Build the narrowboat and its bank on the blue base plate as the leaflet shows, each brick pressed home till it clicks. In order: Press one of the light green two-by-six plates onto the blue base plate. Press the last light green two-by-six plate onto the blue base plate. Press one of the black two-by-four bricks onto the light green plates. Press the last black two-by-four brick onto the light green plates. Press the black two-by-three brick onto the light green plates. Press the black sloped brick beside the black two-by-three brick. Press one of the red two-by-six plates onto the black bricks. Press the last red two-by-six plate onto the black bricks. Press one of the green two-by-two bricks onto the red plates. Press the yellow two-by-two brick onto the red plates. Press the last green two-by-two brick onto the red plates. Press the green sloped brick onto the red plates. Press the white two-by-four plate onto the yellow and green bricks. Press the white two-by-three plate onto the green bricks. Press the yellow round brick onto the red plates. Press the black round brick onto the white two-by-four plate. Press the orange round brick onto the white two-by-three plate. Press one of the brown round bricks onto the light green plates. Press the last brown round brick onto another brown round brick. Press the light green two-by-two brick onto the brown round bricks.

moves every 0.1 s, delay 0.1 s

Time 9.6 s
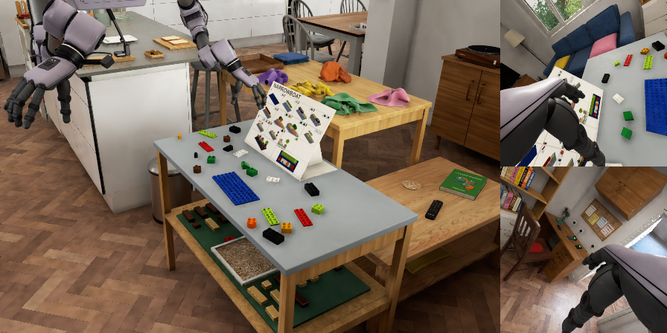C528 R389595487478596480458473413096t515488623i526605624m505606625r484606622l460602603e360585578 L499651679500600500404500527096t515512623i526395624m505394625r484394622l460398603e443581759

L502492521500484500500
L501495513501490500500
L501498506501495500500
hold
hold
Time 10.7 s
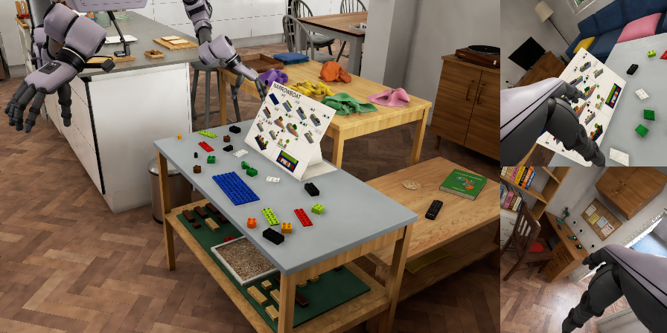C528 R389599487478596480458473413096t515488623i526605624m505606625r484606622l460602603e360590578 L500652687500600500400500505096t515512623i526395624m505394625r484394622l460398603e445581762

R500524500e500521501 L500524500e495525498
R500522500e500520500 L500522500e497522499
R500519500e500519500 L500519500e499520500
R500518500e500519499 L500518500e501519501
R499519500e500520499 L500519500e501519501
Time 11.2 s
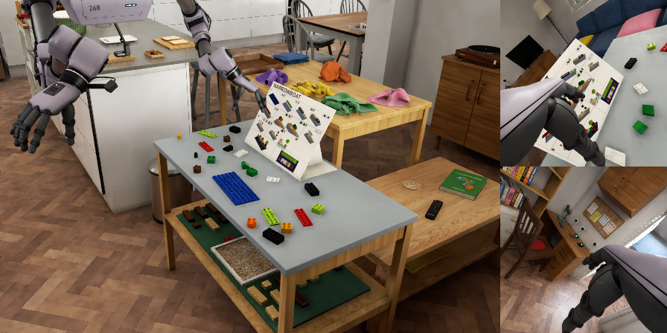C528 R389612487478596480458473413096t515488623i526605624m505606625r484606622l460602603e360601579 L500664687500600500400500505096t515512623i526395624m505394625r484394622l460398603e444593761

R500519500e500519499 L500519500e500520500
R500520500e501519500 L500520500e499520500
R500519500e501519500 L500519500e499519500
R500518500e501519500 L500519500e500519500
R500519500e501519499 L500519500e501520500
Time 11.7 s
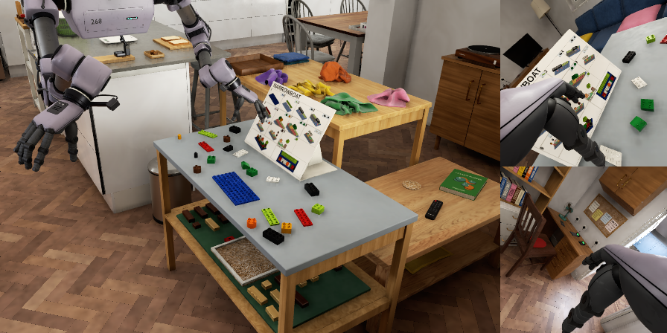C528 R389622487478596480458473413096t515488623i526605624m505606625r484606622l460602603e360612579 L500675687500600500400500505096t515512623i526395624m505394625r484394622l460398603e444604761

R500518500e501519499 L500517500e502518501
R500519500e501519499 L500518500e501519501
R500517500e501519499 L500518500e502518501
R500512500e501517498 L500513500e506513503
R500505500e501509498 Le506506503
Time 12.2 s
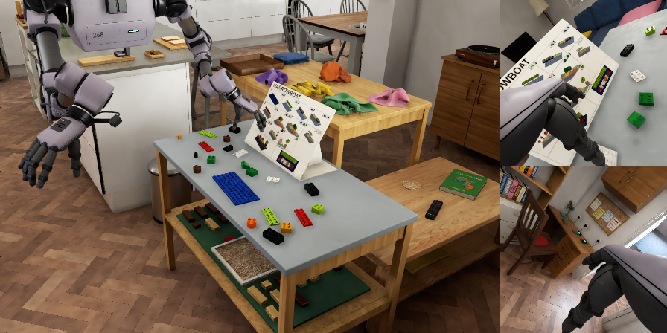C528 R389632487478596480458473413096t515488623i526605624m505606625r484606622l460602603e360622578 L500684687500600500400500505096t515512623i526395624m505394625r484394622l460398603e446614762

L500501500
hold
hold
hold
hold
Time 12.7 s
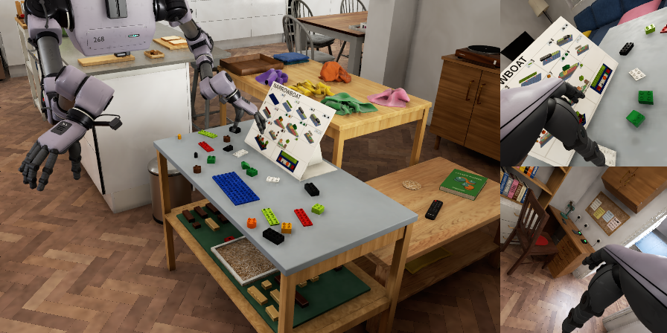C528 R389633487478596480458473413096t515488623i526605624m505606625r484606622l460602603e360623578 L500685687500600500400500505096t515512623i526395624m505394625r484394622l460398603e446614762

Lm500504500
Lm500524497r501516501l501505502
Lm500550480r504544492l506528506
Li500501500m500554456r505561465l512556490
Lm500532457r503546448l511556461
Lm500511475l506531454
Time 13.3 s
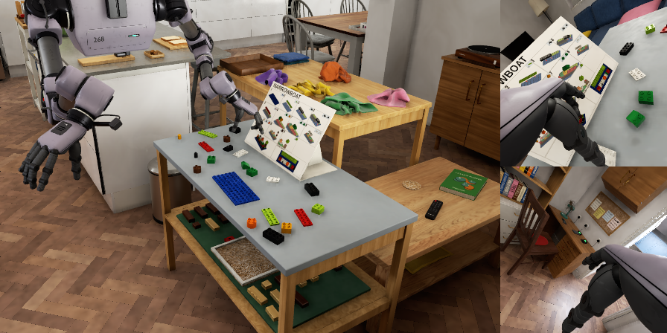C528 R389633487478596480458473413096t515488623i526605624m505606625r484606622l460602603e360623578 L500685687500600500400500505073t515512623i526396625m505452592r489452599l470445602e446614762

Lr500503481l501506471
Lm500501495r500499492l499499489
Lt500499500i500504501l500500496
L500500504500498500500t500496501i499509501
L500499508500496499500t500493501i499511501
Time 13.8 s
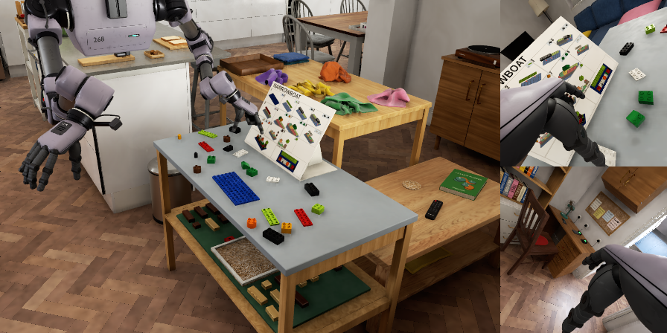C528 R389633487478596480458473413096t515488623i526605624m505606625r484606622l460602603e360623578 L500685687500600500400500504069t515511623i526398625m505456574r489460566l473463560e446613762

L499498516500492499500t500491501i499511500
L498497524500487500500t500490501i499510495
L498496527500486500500t500490497i499510490
L498497525500487500500t500489492i499509487
L498498519501490500500t500489487i500503493
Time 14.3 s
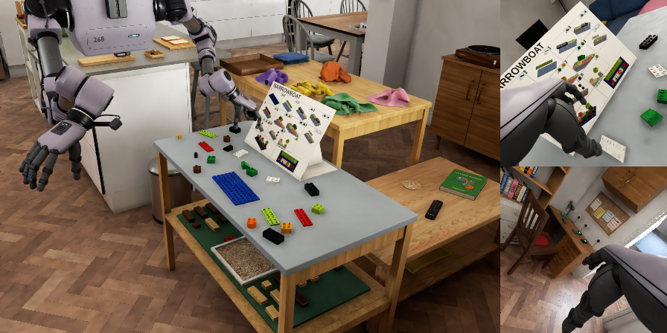C528 R389633487478596480458473413096t515488623i526605624m505606625r484606622l460602603e360623578 L499684698501600500401501485044t515496623i524418618m505456574r489460566l473463560e453602767

L499499512501493500500t500490487i500504494
L500499506t500495499i500504498l500500499
Lt500502501i500500499
L500500500t500499497i500501499
Lt501494497i500505498m500500499r500500499
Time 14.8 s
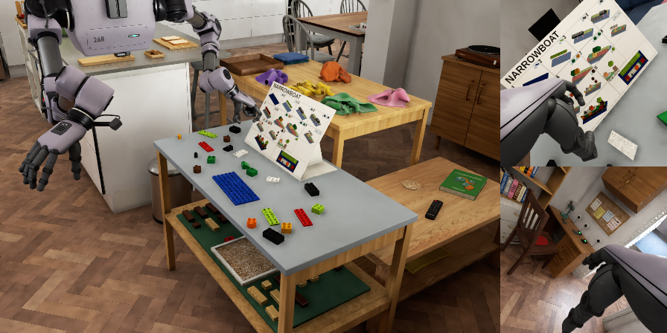C528 R389633487478596480458473413096t515488623i526605624m505606625r484606622l460602603e360623578 L499683703501600500403501476032t515487613i524423611m505456574r489460566l473463559e455599768

Lt500501499i500500499m500501500r500501500
Lt500500498i500499500r500500501 B500499502
Lm500500501r500500501 B501497511
B504493525
B506489539
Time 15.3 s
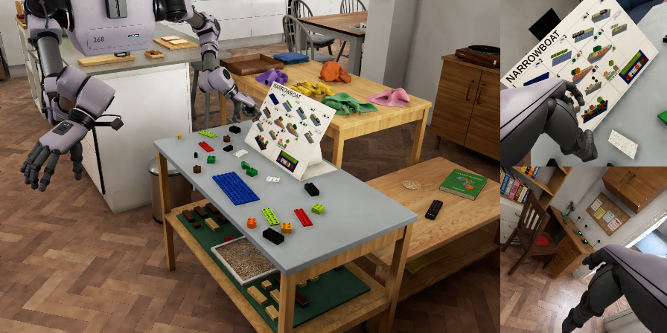C528 R393633486479596480460473412096t515488623i526605624m505606625r484606622l460602603e363623577 L497683705501600500403501474029t516484609i524424610m505457574r489460566l473463559e451599770

B507486551
B509483561
B510482567
B511481570
B511480572
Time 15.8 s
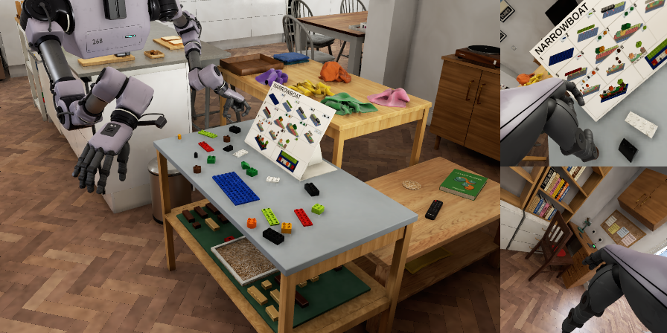C528 R428633485483596476480473406096t515488623i526605624m505606625r484606622l460602603e381623567 L483683721501600500411501454029t516484608i524424610m505456575r489460566l473463559e422599775

B510481571
B509482565
B508485557
B506488544
B505491532
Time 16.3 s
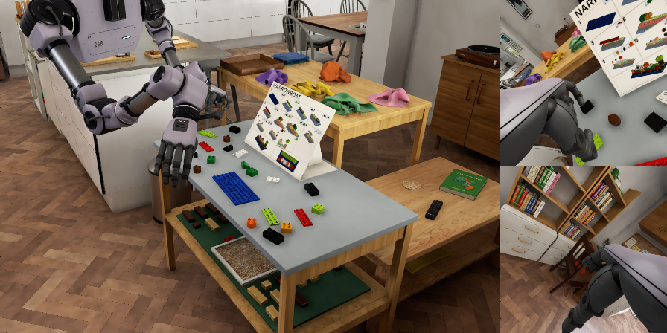C528 R467633494490596472503473404096t515488623i526605624m505606625r484606622l460602603e401623562 L464683736500600500425501434029t516484608i524424610m505456575r489460566l473463559e393599774

B503495517
hold
hold
hold
hold
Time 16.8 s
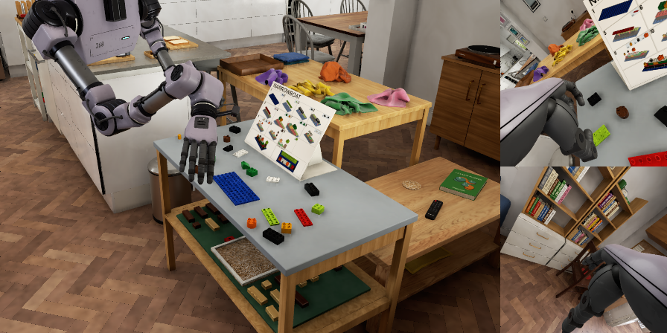C528 R474633497491596472508473404096t515488623i526605624m505606625r484606622l460602603e403623561 L460683739500600501428501431029t516484608i524424610m505456575r489460566l473463559e389599773

hold
hold
L498505503500498500500
L496511506499496500500
L493519510499493500500
L490527515500490500500
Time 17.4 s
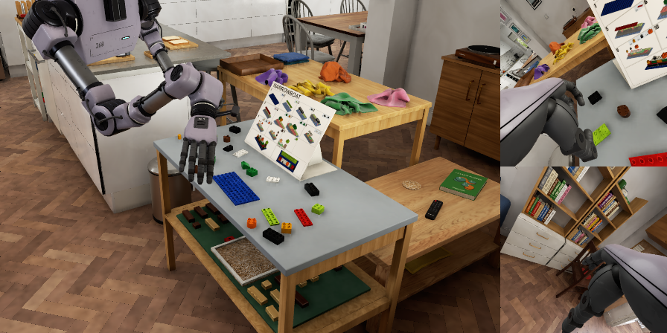C528 R474633496491596472508473404096t515488623i526605624m505606625r484606622l460602603e403623561 L459687740500600500431500428029t516484608i524424610m505456575r489460566l473463559e385603770

L487535518500488500500
L486539520500487500500
L489534516500489500500
L492529512500492500500
L495520507501495500500
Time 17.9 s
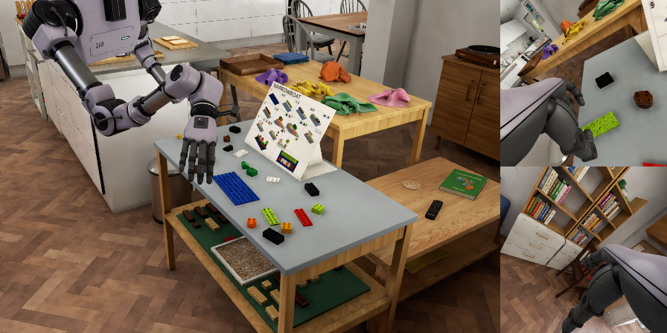C528 R474633496491596472508473404096t515488623i526605624m505606625r484606622l460602603e403623561 L452705749500600500448500415029t516484608i524424610m505456575r489460566l473463559e376615759

L497512503
L499506502500499500500
hold
hold
hold
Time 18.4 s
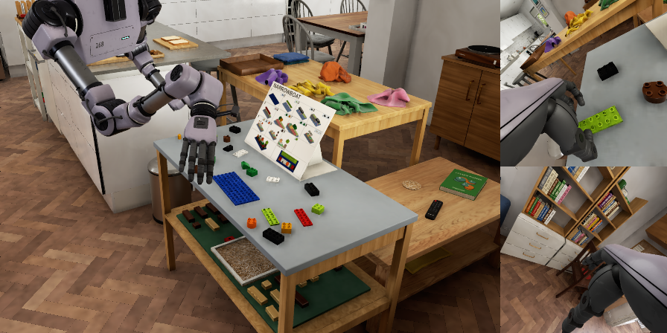C528 R474633497491596472508473404096t515488623i526605624m505606625r484606622l460602603e403623561 L451710751500600500451500413029t516484608i524424610m505456575r489460566l473463559e375617757

L501507498
L502515498
L501518497
L500518499
L500514500
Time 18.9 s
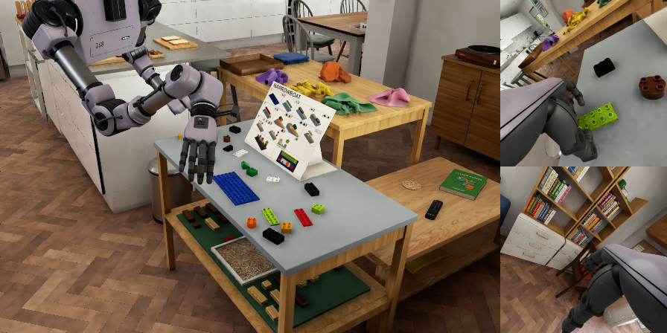C528 R474633496491596472508473404096t515488623i526605624m505606625r484606622l460602603e403623561 L452716750500600500451500413029t516484608i524424610m505456575r489460566l473463559e375623751

L500508500
L500504500
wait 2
L500503499t500497501i500503501
L500502499t500496501i500504501
L500501499i500504501
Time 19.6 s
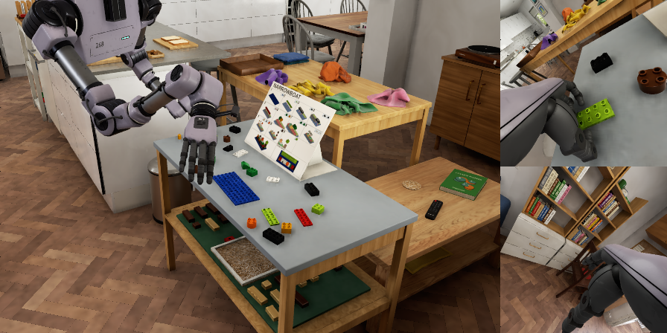C528 R474633497491596472508473404096t515488623i526605624m505606625r484606622l460602603e403623561 L452719750501600500451500413027t515483608i523425609m505456575r489460566l473463559e375624750

L499500500t500495500i499504500
Li500505500
Lt500496500i500505500
L500501500i500504500
Lt500498500i500504500
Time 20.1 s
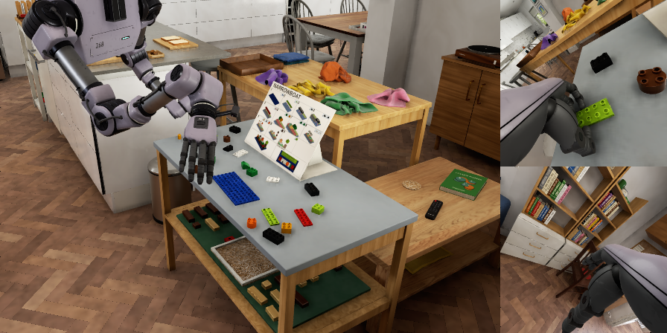C528 R474633496491596472508473404096t515488623i526605624m505606625r484606622l460602603e403623561 L452719750500600500451500413017t515477608i523433609m505456575r489460566l473463559e375624750

Lt500502500i500501500
Lt500499499i500502499m500500498r500500498l500499499
Lt501498499i500502499m500500497r500500497l500500497
Lt501496499i500503499m500500497r500500497
Li500504500m500500497r500500497l500500498
Lt500497500i500504499m500500497r500500497l500500498
Lm500500497r500500497l500500498
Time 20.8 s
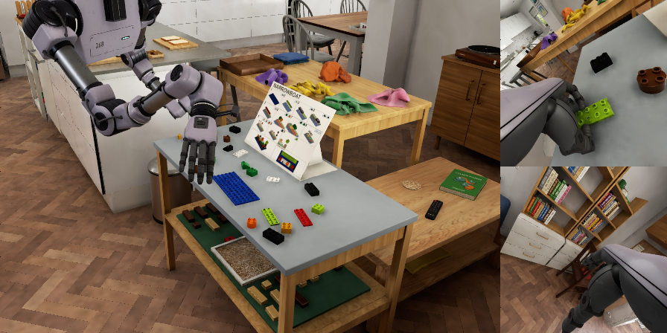C528 R474633496491596472508473404096t515488623i526605624m505606625r484606622l460602603e403623561 L452719750500600500451500413015t516476608i523434609m505456570r489460562l473462556e375624750

Lm500500497r500500497l500500498
hold
Lm500500497r500499498l500499499
hold
hold
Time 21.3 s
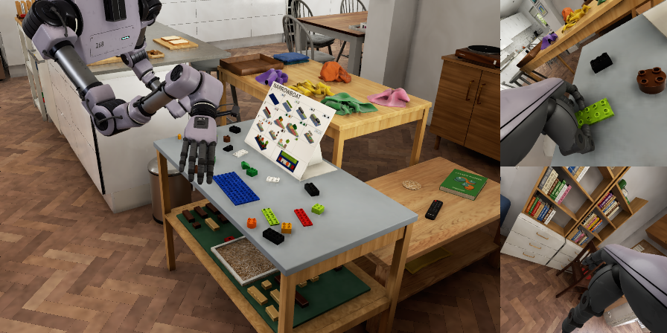C528 R474633496491596472508473404096t515488623i526605624m505606625r484606622l460602603e403623561 L452719750500600500451500413015t516475608i523434609m505456566r488459558l473462553e375624750

L499493498m500499499r500499499l500499499
L497485496500499501500
L492478491500498501500t500496499i499505499l500499499
L489473486500497500500
L489477487
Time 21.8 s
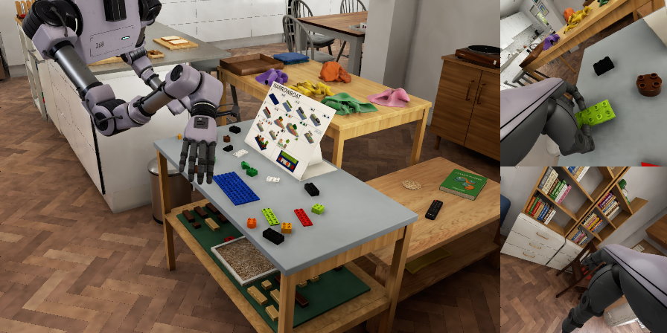C528 R474633497491596472508473404096t515488623i526605624m505606625r484606622l460602603e403623561 L449711747500600500453500412015t515475608i523435609m505455565r488458557l472461552e372620752

L493485491500498500500
L497494496
hold
hold
L500500500
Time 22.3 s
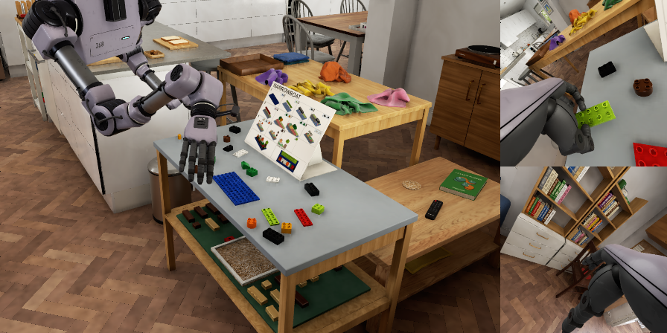C528 R474633496491596472508473404096t515488623i526605624m505606625r484606622l460602603e403623561 L447705744500600500455500411015t515475609i522435610m505455565r488458557l472460552e370619752

B501500499
B505497492
B512492480
B520486465
B528481452
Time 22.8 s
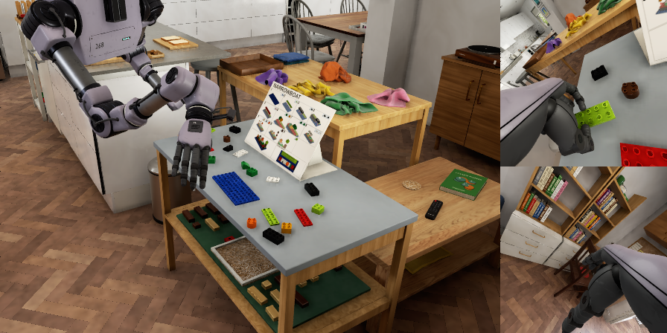C528 R468633486490596473502473404096t515488623i526605624m505606625r484606622l460602603e401623554 L455705734500600500450500414015t515475609i522435610m505455565r488458557l472460552e378619747

B534477441
B538474433
B541471429
B542471428
B539472431
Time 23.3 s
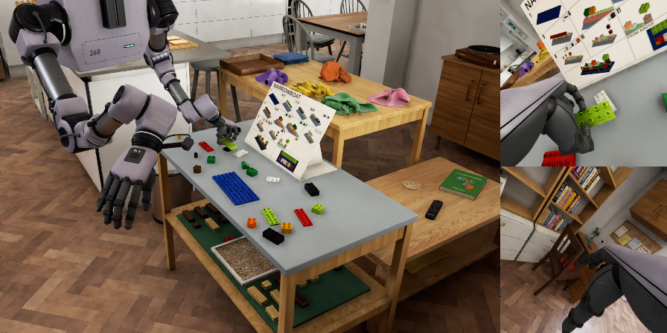C528 R433633442483596476478473406096t515488623i526605624m505606625r484606622l460602603e385623526 L483705686500600500430500429015t515475609i522435610m505455565r488458557l472460552e412619718

B536474436
B532478444
B526482454
B518488468
B510494482
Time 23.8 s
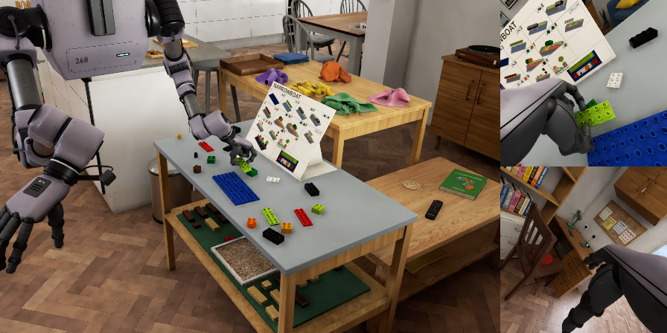C528 R399632416479596480460473412096t515488623i526605624m505606625r484606622l460602603e369623507 L496706645500600500417500444015t515475609i522435610m505455565r488458557l472460552e433619690

hold
hold
hold
hold
hold
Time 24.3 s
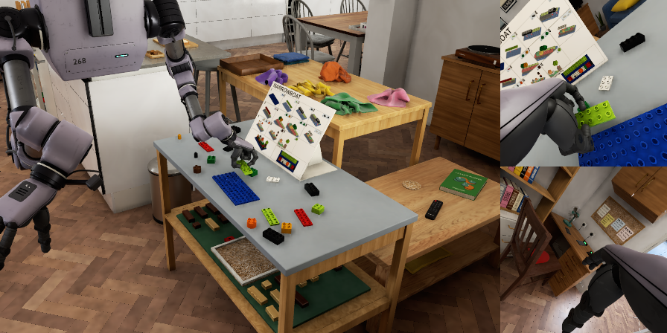C528 R398633415479596480459473413096t515488623i526605624m505606625r484606622l460602603e368623507 L496705644500600500417500445015t515475609i522435610m505455565r488458557l472460552e434619689

hold
hold
L496502497
L492504494500499500500
L487511490500498500500
L485517489500497500500
